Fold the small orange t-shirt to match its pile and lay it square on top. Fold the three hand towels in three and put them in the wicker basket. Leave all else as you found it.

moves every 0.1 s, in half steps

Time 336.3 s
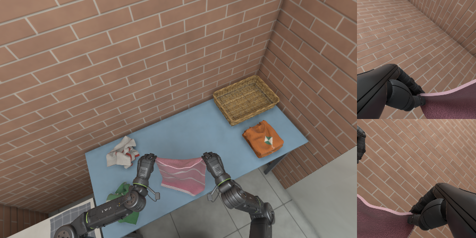C558 R510712333467562571473422556000t513532605i517541605m505542607r490539603l477540592e574766280 L455712334517562576486578439000t513468605i519459605m505459607r490462602l477460592e375724257

R539414522509494505500e576398522 L529414502508492498500
R536418521e567406515 L527418501508492498500
R533426518506496504500 L527424501508492498500
R526440512506496504500 L522440501508494498500
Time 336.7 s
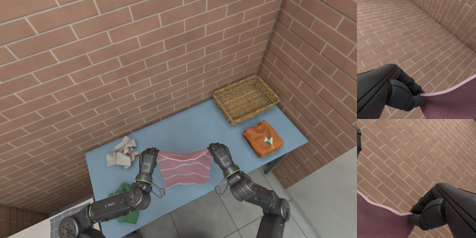C558 R516698337464559572473420553000t513532605i517541605m505542607r490539603l477540592e586750283 L459698335514559579489581442000t513468605i519459605m505459607r490462602l477460592e380718266

R519456509 L517454499
R511474504 L508474498504498500500
R504488500503500501500
L501498497
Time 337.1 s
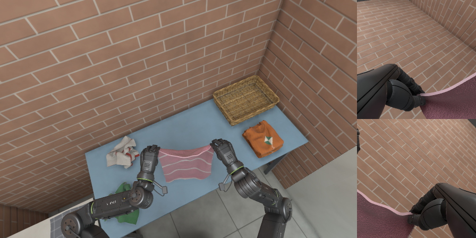C558 R518694338462558572473418551000t513532605i517541605m505542607r490539602l477540592e587747284 L461694335513557581490582444000t513468605i519459605m505459607r490462602l477460592e383715269

hold
hold
hold
hold
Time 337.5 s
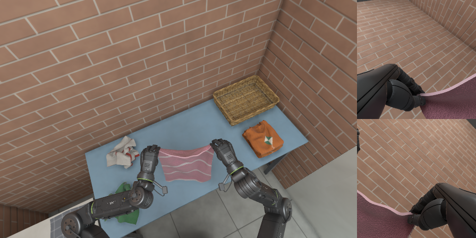C558 R518694338462557573473418551000t513532605i517541605m505542607r490539602l477540592e587747284 L461694335513557581490582444000t513468605i519459605m505459607r490462602l477460592e383715269

R500500496 L498502496
hold
R498500496
L498500496
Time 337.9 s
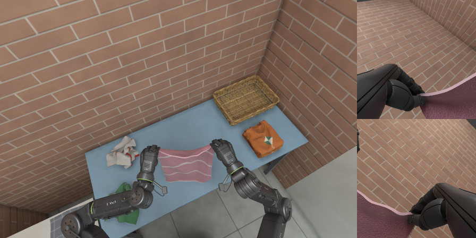C558 R518693338462557573473418551000t513532605i517541605m505542607r490539602l477540592e587747284 L461694335513557581490582444000t513468605i519459605m505459607r490462602l477460592e383715269

hold
hold
hold
hold
